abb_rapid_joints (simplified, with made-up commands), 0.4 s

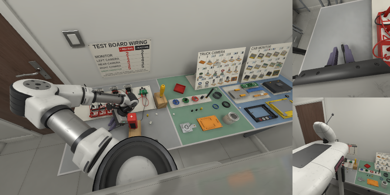R joints -52 105 127 128 -84 -100 1, 523 154 48, -28 69 -67, 95 30 -9, 22. Torso joints 670. Base. Head -11 52. Camera 243 -15 654, 60 -12 -79, -20 -98 0
MoveAbsJ [-52.1,105.2,126.7,128.1,-84.4,-99.9,1.3], v10, fine, tool0;
g_MoveTo 21.7;
Set_torso [669.6];
Set_base [0.0,0.0,0.0];
Set_head [-11.4,52.2];

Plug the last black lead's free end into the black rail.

MoveAbsJ [-53.3,103.0,130.4,127.1,-79.9,-98.2,1.6], v100, fine, tool0;
Set_base [0.2,0.0,0.0];
Set_head [-11.3,52.2];
